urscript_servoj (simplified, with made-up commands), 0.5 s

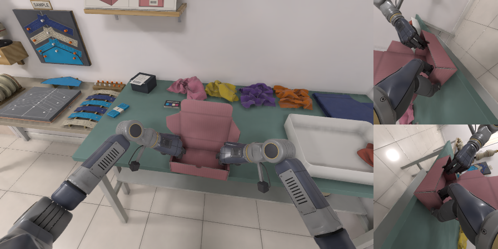R joints 33 39 -56 82 57 -65 -75, 570 -84 833, 47 -2 -88, 4 100 0, 5, tips 15 37 123, 23 57 125, 6 57 124, -10 40 60, -21 40 54. L joints 41 47 -65 77 72 -64 -85, 579 127 832, 47 -2 -88, 4 100 0, 5, tips 15 -38 123, 23 -58 124, 6 -58 124, -10 -40 60, -21 -39 55. Torso joints 553. Base. Head 8 42. Camera 117 12 1421, 73 10 -67, 14 -99 0
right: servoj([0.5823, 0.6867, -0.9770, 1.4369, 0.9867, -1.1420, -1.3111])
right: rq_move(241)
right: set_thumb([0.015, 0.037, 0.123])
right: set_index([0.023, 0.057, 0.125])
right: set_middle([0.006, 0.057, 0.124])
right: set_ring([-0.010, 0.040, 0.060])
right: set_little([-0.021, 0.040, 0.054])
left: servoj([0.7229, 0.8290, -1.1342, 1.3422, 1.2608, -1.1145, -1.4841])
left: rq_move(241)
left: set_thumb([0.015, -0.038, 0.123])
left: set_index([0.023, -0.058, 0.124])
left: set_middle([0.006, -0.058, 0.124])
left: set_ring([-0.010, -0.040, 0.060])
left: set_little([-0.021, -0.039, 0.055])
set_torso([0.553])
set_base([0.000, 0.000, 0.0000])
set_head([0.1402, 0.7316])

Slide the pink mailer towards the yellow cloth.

right: servoj([0.6058, 0.6903, -0.9708, 1.4656, 0.9946, -1.1732, -1.3101])
right: rq_move(255)
right: set_thumb([0.016, 0.049, 0.119])
right: set_index([0.022, 0.050, 0.122])
right: set_middle([0.005, 0.053, 0.122])
right: set_ring([-0.011, 0.042, 0.056])
right: set_little([-0.021, 0.041, 0.051])
left: servoj([0.7157, 0.8341, -1.1335, 1.3739, 1.2454, -1.1227, -1.4418])
left: rq_move(255)
left: set_thumb([0.017, -0.050, 0.119])
left: set_index([0.022, -0.054, 0.123])
left: set_middle([0.005, -0.052, 0.121])
left: set_ring([-0.010, -0.042, 0.057])
left: set_little([-0.022, -0.041, 0.051])
set_head([0.1391, 0.7313])
